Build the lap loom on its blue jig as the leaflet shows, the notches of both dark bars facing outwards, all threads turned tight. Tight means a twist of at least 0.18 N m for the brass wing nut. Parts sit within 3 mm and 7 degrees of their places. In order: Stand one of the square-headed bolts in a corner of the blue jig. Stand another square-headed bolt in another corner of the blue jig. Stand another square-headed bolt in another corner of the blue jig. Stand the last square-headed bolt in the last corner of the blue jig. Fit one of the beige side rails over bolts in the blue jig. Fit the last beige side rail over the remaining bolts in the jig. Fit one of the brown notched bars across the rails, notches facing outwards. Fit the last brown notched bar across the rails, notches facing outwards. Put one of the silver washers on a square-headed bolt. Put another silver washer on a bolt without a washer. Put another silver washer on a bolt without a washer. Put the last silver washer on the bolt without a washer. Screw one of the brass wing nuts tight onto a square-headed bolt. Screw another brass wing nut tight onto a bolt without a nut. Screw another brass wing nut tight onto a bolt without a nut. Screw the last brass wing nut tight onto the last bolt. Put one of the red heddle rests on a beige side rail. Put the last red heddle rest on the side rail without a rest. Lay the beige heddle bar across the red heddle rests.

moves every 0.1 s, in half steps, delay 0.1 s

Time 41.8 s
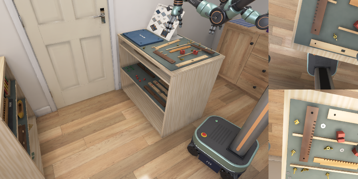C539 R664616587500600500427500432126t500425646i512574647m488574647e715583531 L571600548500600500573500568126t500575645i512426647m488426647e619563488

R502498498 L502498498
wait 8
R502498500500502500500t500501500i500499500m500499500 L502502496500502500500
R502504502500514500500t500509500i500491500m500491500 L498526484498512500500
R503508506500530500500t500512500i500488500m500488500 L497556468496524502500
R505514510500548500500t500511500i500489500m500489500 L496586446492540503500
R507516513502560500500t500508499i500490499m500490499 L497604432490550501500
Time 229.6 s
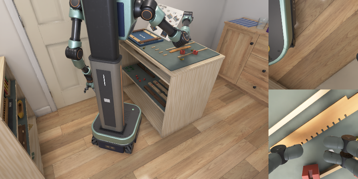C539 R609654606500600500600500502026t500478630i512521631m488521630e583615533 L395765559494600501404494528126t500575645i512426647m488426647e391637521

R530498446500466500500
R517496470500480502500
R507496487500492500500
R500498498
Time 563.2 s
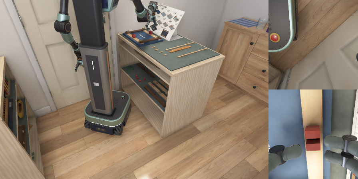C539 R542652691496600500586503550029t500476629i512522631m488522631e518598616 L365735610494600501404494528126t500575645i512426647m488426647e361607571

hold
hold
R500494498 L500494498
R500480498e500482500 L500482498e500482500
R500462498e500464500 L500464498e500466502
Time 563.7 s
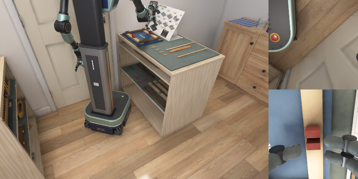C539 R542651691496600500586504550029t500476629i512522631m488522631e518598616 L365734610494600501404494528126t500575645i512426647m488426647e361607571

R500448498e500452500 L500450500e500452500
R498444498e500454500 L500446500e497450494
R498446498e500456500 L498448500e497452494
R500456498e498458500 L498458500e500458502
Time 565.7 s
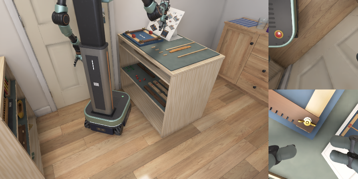C539 R568642658498600501541500591044t500469629i512530631m488530631e537585586 L365720610494600501404494528126t500575645i512426647m488426647e361592571

R569514408500452500500
R569514408502452500500
R567514410502452498500
R567514408500450498500
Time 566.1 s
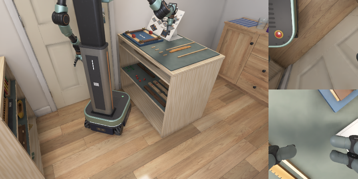C539 R582646639498600501508500600044t500469629i512530631m488530631e548577570 L365720610494600501404494528126t500575645i512426647m488426647e361592571

R565514411500452498500
R565514413500452498500
R563514415500454498500
R560512419500456500500
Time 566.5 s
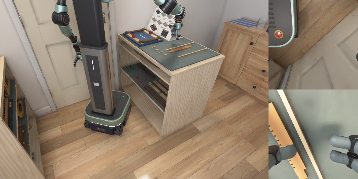C539 R596649621499600500473500596044t500469629i512530631m488530631e556565558 L365720610494600501404494528126t500575645i512426647m488426647e361592571

R551510432500462500500
R541506447500470498500
R523504467500482498500
R507500487
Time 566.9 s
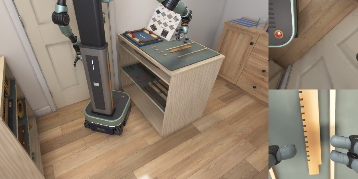C539 R606652608500600500451500587044t500469629i512530631m488530631e559558554 L365720610494600501404494528126t500575645i512426647m488426647e361592571

hold
hold
L498498500
hold
R496498502
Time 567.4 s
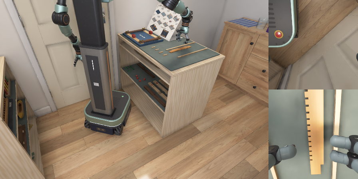C539 R606652607500600500450500586044t500469629i512530631m488530631e559558554 L365720610494600501404494528126t500575645i512426647m488426647e361592571

hold
hold
hold
hold
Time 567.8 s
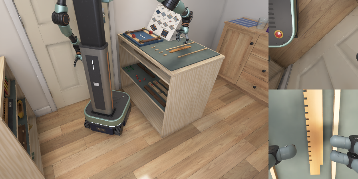C539 R606652608500600500450500587044t500469629i512530631m488530631e559558554 L365719610494600501404494528126t500575645i512426647m488426647e361592571

R498520498
R498544498
R496562498
R496562500
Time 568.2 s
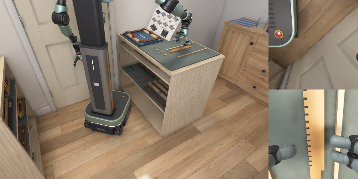C539 R606658607500600500450500587044t500469629i512530631m488530631e557563556 L365719610494600501404494528126t500575645i512426647m488426647e361592571

R496554500
R498540500
R498520500
hold
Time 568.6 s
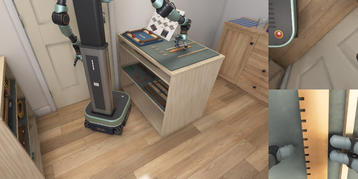C539 R606669607499600500450500586044t500469629i512530631m488530631e552571563 L365719610494600501404494528126t500575645i512426647m488426647e361592571

R498500498
hold
Rt500506500i500496500m500496500
R498502500t500507500i500495500m500495500
R496502500
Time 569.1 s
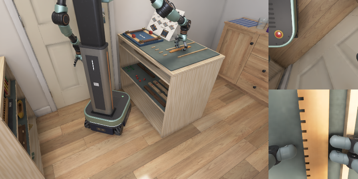C539 R606669607500600501450499586042t500470629i512529630m488529630e551572564 L365719610494600501404494528126t500575645i512426647m488426647e361592571

R496502500i500495500m500495500
R496502500i500495500m500496500
Rt500501500m500496500
R498502500t500497500i500499501m500496501
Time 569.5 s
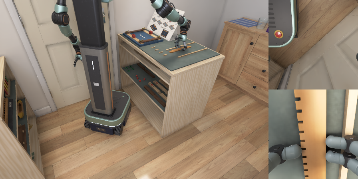C539 R605669608500600501450499586031t500476629i512523630m488523630e551572564 L365719610494600501404494528126t500575645i512426647m488426647e361592571

R498502500t500499500m500500501
Rt500502499i500498500m500499500
R498498500
R498492500t500505498i500497499m500498499
R498484500t500504499
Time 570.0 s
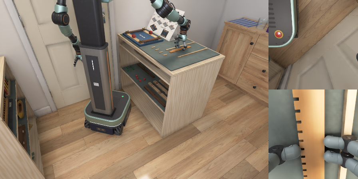C539 R605669608500600501450499586029t500475629i512521630m488522630e551572564 L365719610494600501404494528126t500575645i512426647m488426647e361592571

R498478500
R498474500i500497499m500497499
R498474498t500504499i500496499
R498482498t500505498m500496499
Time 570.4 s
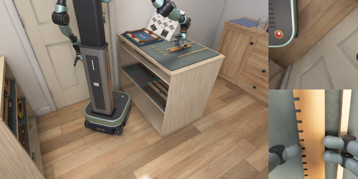C539 R605665608500600500450500586028t500476629i512521630m488521630e553570561 L365719610494600501404494528126t500575645i512426647m488426647e361592571

R498492500t500506498i500495499
Ri500495498m500495498
Rt500507497i500494498m500494498
R498494500i500493497
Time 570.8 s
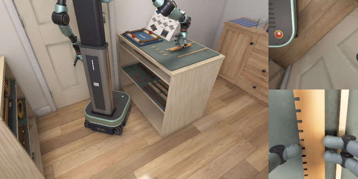C539 R605664608500600500450500587027t500476630i512521631m488521630e553569560 L365719610494600501404494528126t500575645i512426647m488426647e361592571

R498470498t500508496m500493497
R496444500
R481426512t500509496i500492497m500492497
R461428528
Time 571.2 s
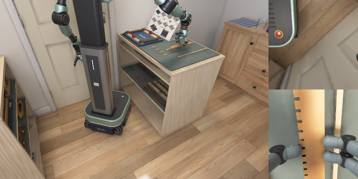C539 R605657608500600500450500587027t500476630i512521631m488521631e556564557 L365719610494600501404494528126t500575645i512426647m488426647e361592571

R439448547t500510495i500491496
R422476561
R415494567502500502500t500512494i500491496m500491496
R415498569
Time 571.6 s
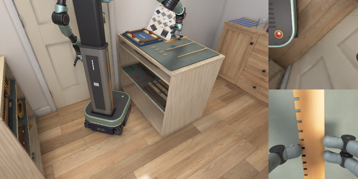C539 R592648618500600500450500586027t500476630i512521631m488521631e559558553 L365719610494600501404494528126t500575645i512426647m488426647e361592571

R413500568t500513493i500490495m500490495
R415498567
R413498568500500502500
R413498568t500514493i500489495m500489495
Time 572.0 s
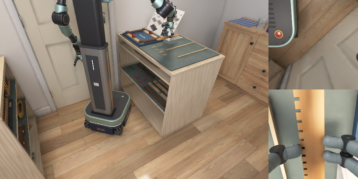C539 R575648633499600501450499586027t500476630i512521631m488521631e551571558 L365719610494600501404494528126t500575645i512426647m488426647e361592571

R415498567
R415498567502502500500
R413498568
R413498568
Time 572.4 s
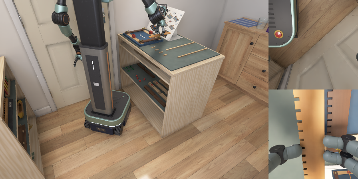C539 R558648647499600502450498587027t500476630i512521631m488521631e538585568 L365719610494600501404494528126t500575645i512426647m488426647e361592571

R415496567
R414498565500500502500
R414498565
R416498565
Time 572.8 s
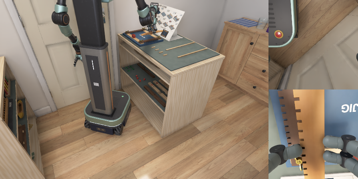C539 R540648661498600502451498587027t500476630i512521631m488521631e522594582 L365719610494600501404494528126t500575645i512426647m488426647e361592571

R418498565502500500500
R422498561
R435498549
R450498538
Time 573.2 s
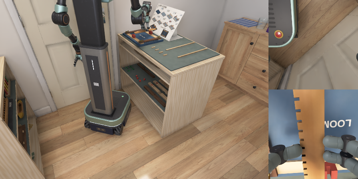C539 R524648674498600502451497587027t500476630i512521631m488521631e506596595 L365720610494600501404494528126t500575645i512426647m488426647e361592571

R470498521
R489498507
hold
hold
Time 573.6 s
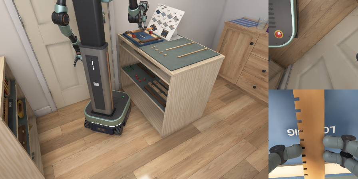C539 R519648679498600502451497587027t500476630i512521631m488521631e500596601 L365720610494600501404494528126t500575645i512426647m488426647e361592571

R500498498
hold
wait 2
R502498496
hold
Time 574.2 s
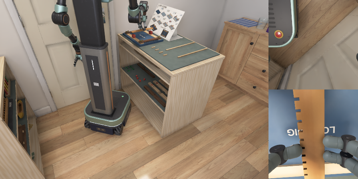C539 R519648678498600502451497587027t500476630i512521631m488521631e500596600 L365720610494600501404494528126t500575645i512426647m488426647e361592571

R502498496
hold
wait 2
R500510498498500498500
R500520498496498498500
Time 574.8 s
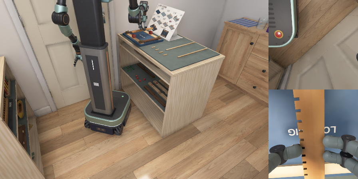C539 R519648678498600502451497587027t500476630i512521631m488521631e500596600 L365720610494600501404494528126t500575645i512426647m488426647e361592571

R500522498498498498500
R500518498
R500512498
hold
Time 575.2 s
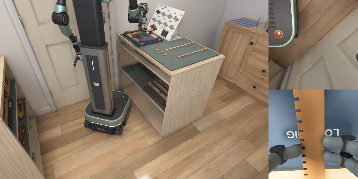C539 R519653678499600501450499586027t500476630i512521631m488521631e499596601 L365720610494600501404494528126t500575645i512426647m488426647e361592571

hold
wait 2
R500502500
R500504500
R500504498
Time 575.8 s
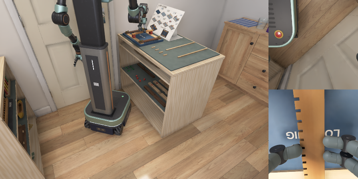C539 R519654678499600501450499586027t500476630i512521631m488521631e499596601 L365720610494600501404494528126t500575645i512426647m488426647e361592571

R500502498
hold
R500500498
hold
hold
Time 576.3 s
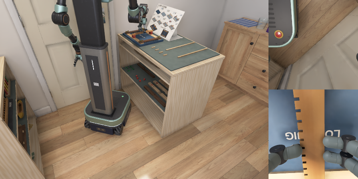C539 R519655678499600501450499586027t500476630i512521631m488521631e500596601 L365720610494600501404494528126t500575645i512426647m488426647e361592571

Rt500508496i500494498m500494498
Rt500500501i500499500m500499500
Rt500498500i500502500m500502500
Rt500497500i500503500m500503500
Rt500495500i500505500m500505500
Rt500493500i500507500m500507500
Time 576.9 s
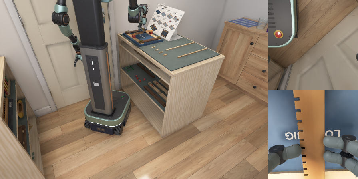C539 R519655678499600501450499586030t500475630i512522631m488522631e499596601 L365720610494600501404494528126t500575645i512426647m488426647e361592571

Rt500495500
Rt500498500
Rt500500499
hold
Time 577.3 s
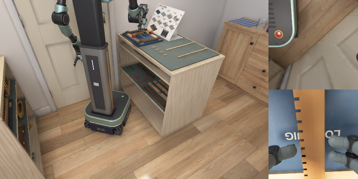C539 R519655678499600501450499586042t500469630i512528631m488529631e499596601 L365720610494600501404494528126t500575645i512426647m488426647e361592571

R500500498506500503500
R500500498519500510500
R500500496528500517500
R500498496532500519500
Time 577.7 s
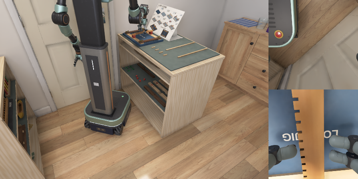C539 R519655679495599509450490586042t500470629i512529631m488529631e501597598 L365720610494600501404494528126t500575645i512426647m488426647e361592571

R500498498534500518500
R500498500534500518500
R500498498532500521500
R500500498532500521500
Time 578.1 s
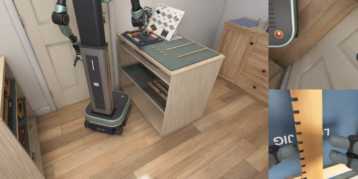C539 R519655679482593531453464581042t500470629i512529631m488529631e507598586 L365719610494600501404494528126t500575645i512426647m488426647e361592571

R500500498532500521500
R500500498534500518500
R500498498534500518500
R498500498532500519500
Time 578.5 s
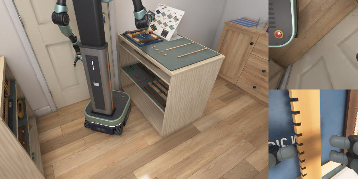C539 R519655679470580551460441569042t500470629i512529631m488529631e513597575 L365719610494600501404494528126t500575645i512426647m488426647e361592571

R498500500532500521500
R498500500532500521500
R502498498526500515500
R500498498513500507500
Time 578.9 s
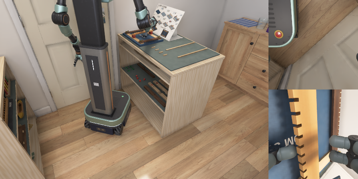C539 R518655680460562568469422554042t500470629i512529631m488529631e517596568 L365719610494600501404494528126t500575645i512426647m488426647e361592571

hold
hold
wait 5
Rt500506500i500495500m500495500
R500500498
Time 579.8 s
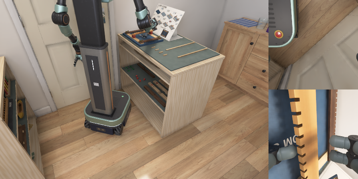C539 R518654680459559570470419551042t500470629i512529631m488529631e517596567 L365719610494600501404494528126t500575645i512426647m488426647e361592571

R500502498i500495500m500495500
R502504498t500503500i500495500m500495500
R502502498i500495500m500495500
Rt500502500i500495500m500495500
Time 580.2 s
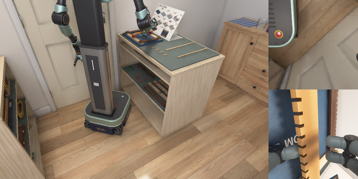C539 R519655679459559570470419551031t500475629i512523631m488523631e517596567 L365719610494600501404494528126t500575645i512426647m488426647e361592571

R500500496t500503500i500495500m500495500
Rt500503500i500495500m500495500
R500500498t500504500i500495500m500495500
Rt500504500i500495500m500495500
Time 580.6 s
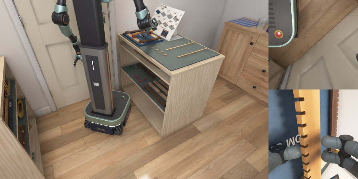C539 R519655679459559570470419551022t500478630i512518631m488518631e518596567 L365719610494600501404494528126t500575645i512426647m488426647e361592571

R500496500t500504500i500495500m500495500
Rt500504500i500495500m500495500
R498492498t500504500i500495500m500495500
R498490498t500505500i500495500m500495500
